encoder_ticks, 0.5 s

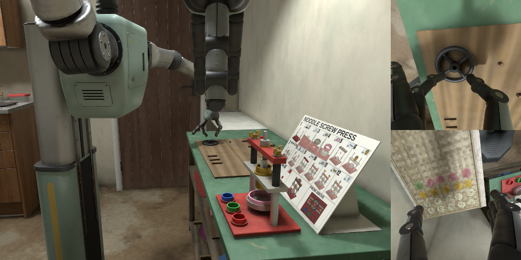R joints 4 138 -10 102 -73 46 13, 376 -544 441, 0 0 -100, 0 100 0, 126, tips 0 -75 145, 23 74 147, 0 74 147, -23 74 147. L joints 88 81 -121 53 -63 19 -109, 345 760 68, -1 0 -100, 100 7 -1, 40, tips 0 30 145, 23 -101 131, 0 -27 147, -23 -103 129. Torso joints 750. Base. Camera 377 -894 469, -7 97 -22, 100 7 -1
2096,3622,1930,3209,1215,2571,2192,126,0,-75,145,23,74,147,0,74,147,-23,74,147,3054,2966,674,2649,1327,2260,803,40,0,30,145,23,-101,131,0,-27,147,-23,-103,129,750,0,0,2048

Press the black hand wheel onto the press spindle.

2096,3622,1930,3208,1215,2572,2191,126,0,-75,145,23,74,147,0,74,147,-23,74,147,3049,2965,675,2646,1332,2262,801,41,0,30,145,23,-104,128,0,-28,147,-23,-103,129,749,0,0,2048
